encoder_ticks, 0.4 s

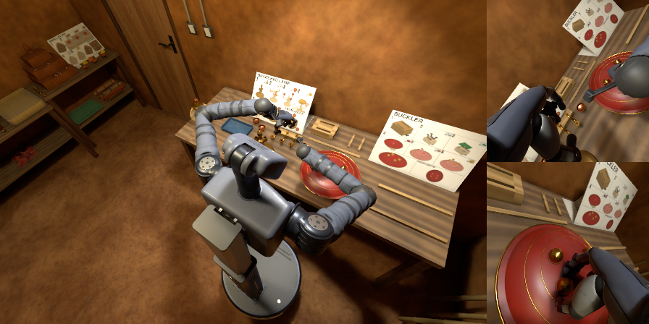R joints 66 18 -83 100 33 -110 112, 527 -60 96, 0 0 -100, 77 -64 0, 41, tips 14 18 124, 24 74 126, 7 74 125, -10 40 65, -21 39 60. L joints 90 50 -71 121 74 -79 45, 491 130 312, 0 0 -100, -89 45 0, 29, tips 16 -17 107, 17 -77 108, 6 -44 74, -10 -40 66, -21 -39 60. Torso joints 670. Base. Camera -212 -275 1165, 41 44 -80, 60 -79 -12
2796,2250,1106,3183,2425,798,3325,41,14,18,124,24,74,126,7,74,125,-10,40,65,-21,39,60,3074,2622,1239,3429,2892,1144,2556,29,16,-17,107,17,-77,108,6,-44,74,-10,-40,66,-21,-39,60,670,0,0,2048

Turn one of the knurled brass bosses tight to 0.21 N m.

2818,2340,1069,3271,2413,974,3129,39,15,20,124,24,74,126,6,75,125,-10,40,66,-21,39,60,3075,2622,1239,3429,2893,1143,2556,29,16,-16,107,17,-77,108,6,-44,74,-10,-40,66,-21,-39,60,670,0,0,2048
